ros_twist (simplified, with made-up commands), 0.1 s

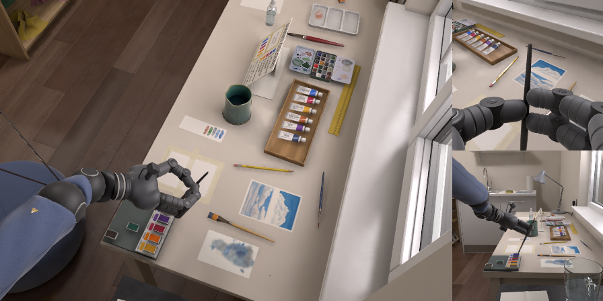R 796 -161 883, 82 30 -50, 33 -94 -1, 0, tips 0 -13 159, 15 8 161, -15 9 161. Base. Camera 864 -618 1823, 0 52 -85, 100 6 4

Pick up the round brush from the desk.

twist: {linear: {x: -0.045, y: 0.012, z: 0.001}, angular: {x: 0.00, y: 0.00, z: 0.00}}
gripper: {position: 0.000}
thumb: {thumb_x: 0.000, thumb_y: 0.000, thumb_z: 0.000}
index: {index_x: 0.000, index_y: 0.000, index_z: 0.000}
middle: {middle_x: 0.000, middle_y: 0.000, middle_z: 0.000}
cmd_vel: {linear: {x: 0.000, y: 0.000}, angular: {z: 0.00}}
